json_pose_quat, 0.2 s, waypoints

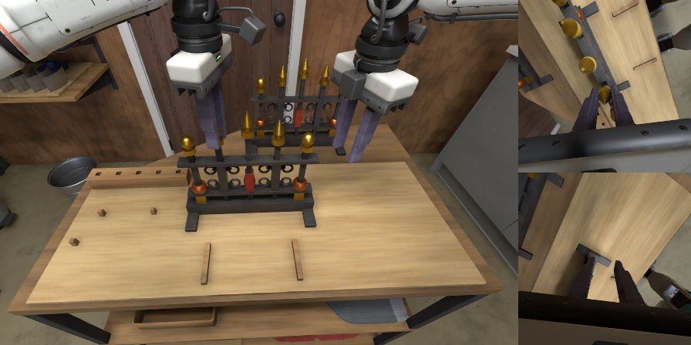R 510 -200 220, 0 -1 -100, -93 -36 0, 39. L 528 59 244, 0 -1 -100, -95 30 0, 24. Base. Head -3 46. Camera 150 -5 531, 69 -4 -72, -5 -100 0
{"right": {"position": [0.510, -0.200, 0.220], "rotation": [0.005, 0.826, -0.564, 0.004], "gripper": 0.039}, "left": {"position": [0.528, 0.059, 0.244], "rotation": [0.002, 0.591, -0.807, 0.003], "gripper": 0.024}, "base": [0.000, 0.000, 0.000], "head": [-0.053, 0.801]}

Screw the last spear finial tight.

{"right": {"position": [0.510, -0.200, 0.219], "rotation": [0.004, 0.826, -0.563, 0.005]}, "left": {"rotation": [-0.006, 0.182, -0.983, 0.002], "gripper": 0.017}, "head": [-0.050, 0.801]}
